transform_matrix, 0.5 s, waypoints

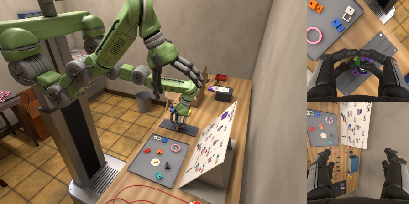R 694 -93 486, 41 11 -90, 90 8 42, 126, tips 18 -74 147, 18 74 147, -18 74 147, -18 -74 147. L 568 222 52, -27 -27 -93, -71 71 0, 0, tips 18 7 130, 18 -6 130, -18 -13 130, -18 12 131. Base. Camera 866 -565 748, -41 74 -53, 89 46 -5
right matrix: -0.116 0.903 0.413 0.694 0.991 0.076 0.112 -0.093 0.070 0.423 -0.904 0.486; gripper: 0.126; thumb: 0.018 -0.074 0.147; index: 0.018 0.074 0.147; middle: -0.018 0.074 0.147; ring: -0.018 -0.074 0.147
left matrix: -0.653 -0.708 -0.268 0.568 -0.657 0.706 -0.265 0.222 0.377 0.003 -0.926 0.052; gripper: 0.000; thumb: 0.018 0.007 0.130; index: 0.018 -0.006 0.130; middle: -0.018 -0.013 0.130; ring: -0.018 0.012 0.131
base: 0.000 0.000 0.000

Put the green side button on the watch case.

right matrix: -0.116 0.903 0.414 0.694 0.991 0.076 0.112 -0.093 0.069 0.423 -0.904 0.486
left matrix: -0.102 -0.994 -0.039 0.577 -0.920 0.109 -0.377 0.268 0.379 -0.002 -0.926 0.052; thumb: 0.018 0.006 0.130; index: 0.018 -0.005 0.129; middle: -0.018 -0.010 0.129; ring: -0.018 0.009 0.129
